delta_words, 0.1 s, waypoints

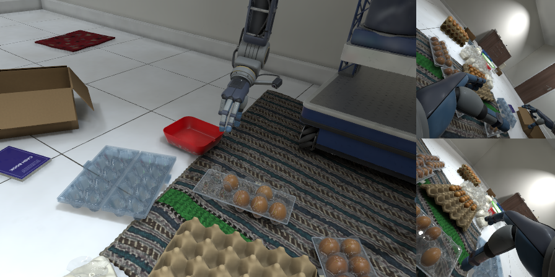R 85 384 700, -14 94 -31, -37 -34 -86, 81, tips 13 -11 103, 20 89 104, 6 90 105, -8 34 55. L 463 367 511, -87 -14 47, 48 -18 86, 81, tips 13 10 103, 18 -89 104, 3 -89 105, -11 -90 102. Camera 592, 4 52 85, 100 -7 0

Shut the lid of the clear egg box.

R up 1 away 2 tipaway 0 close 1t500500500i500500500m500500500r500500500 L right 0 tipaway 0
